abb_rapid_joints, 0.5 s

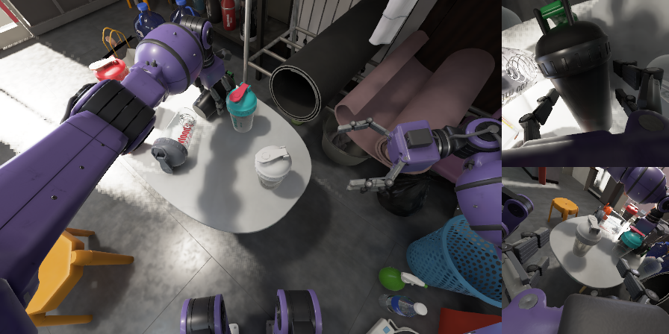R joints 29 47 22 104 -63 86 91, 494 -235 604, 8 95 -31, 98 -3 17, 127. L joints 104 26 -34 34 44 -79 158, 847 93 468, 12 -2 -99, -68 -73 -7, 106. Torso joints 135. Camera 258 -4 1025, 47 -3 -88, -7 -100 0
T_ROB_R: MoveAbsJ [28.6,47.3,22.4,103.8,-63.0,86.4,90.8], vmax, fine, tool0;
T_ROB_R: g_MoveTo 127.4;
T_ROB_L: MoveAbsJ [104.1,26.5,-33.7,34.1,43.6,-78.6,158.0], vmax, fine, tool0;
T_ROB_L: g_MoveTo 106.0;
Set_torso [135.4];

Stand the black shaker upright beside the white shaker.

T_ROB_R: g_MoveTo 128.0;
T_ROB_L: MoveAbsJ [104.3,25.9,-33.7,32.6,43.4,-77.5,157.5], vmax, fine, tool0;
T_ROB_L: g_MoveTo 66.0;
